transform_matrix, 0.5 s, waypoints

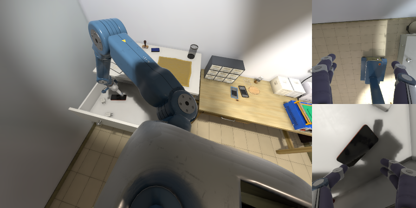R 562 -438 62, 5 -27 -96, 92 -36 16, 77, tips 0 -48 146, 12 46 146, -12 46 146. L 660 225 343, 0 0 -100, 0 -100 0, 126, tips 0 75 145, 12 -74 147, -12 -74 147. Camera 102 -63 746, 16 -47 -86, -93 -36 2
right matrix: 0.392 0.918 0.054 0.562 0.890 -0.364 -0.275 -0.438 -0.232 0.156 -0.960 0.062; gripper: 0.077; thumb: 0.000 -0.048 0.146; index: 0.012 0.046 0.146; middle: -0.012 0.046 0.146
left matrix: 1.000 0.000 -0.004 0.660 0.000 -1.000 0.000 0.225 -0.004 0.000 -1.000 0.343; gripper: 0.126; thumb: 0.000 0.075 0.145; index: 0.012 -0.074 0.147; middle: -0.012 -0.074 0.147

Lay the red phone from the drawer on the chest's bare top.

right matrix: 0.860 0.511 0.003 0.561 0.510 -0.858 -0.064 -0.418 -0.030 0.056 -0.998 0.054; gripper: 0.079; thumb: 0.000 -0.049 0.145; index: 0.012 0.047 0.146; middle: -0.012 0.048 0.146
left matrix: 1.000 0.000 -0.002 0.660 0.000 -1.000 0.000 0.225 -0.002 0.000 -1.000 0.344
